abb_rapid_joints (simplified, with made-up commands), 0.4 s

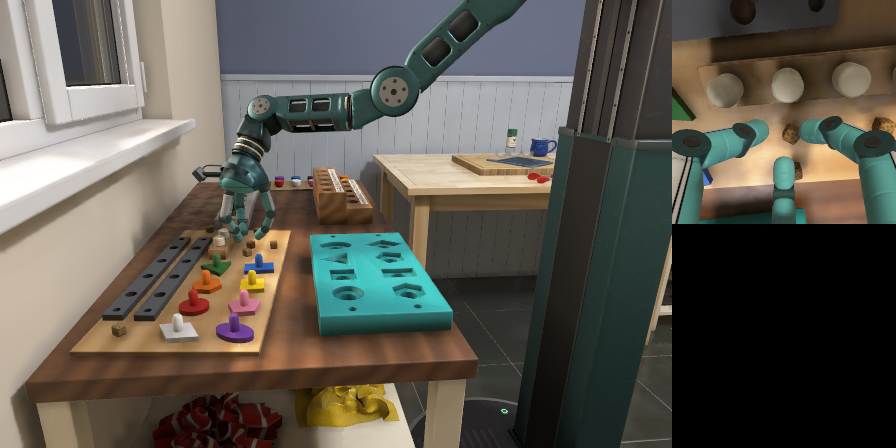R joints 16 38 49 38 -72 107, 603 -85 846, 0 0 -100, -66 -76 0, 30, tips 0 -23 152, 20 12 152, -20 12 152. Torso joints 742. Base. Camera 517 827 1154, -10 -95 -31, -99 11 1
MoveAbsJ [16.2,37.7,48.7,38.1,-71.5,107.1], v10, fine, tool0;
g_MoveTo 29.9;
Set_thumb [0.0,-23.3,152.3];
Set_index [20.1,11.6,152.0];
Set_middle [-20.1,11.6,152.3];
Set_torso [741.5];
Set_base [0.0,0.0,0.0];

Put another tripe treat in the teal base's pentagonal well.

MoveAbsJ [16.2,39.1,41.3,39.5,-66.7,103.0], v80, fine, tool0;
Set_thumb [0.0,-22.7,151.7];
Set_index [19.8,11.5,152.0];
Set_middle [-20.5,11.3,152.3];
Set_base [0.1,0.0,0.0];
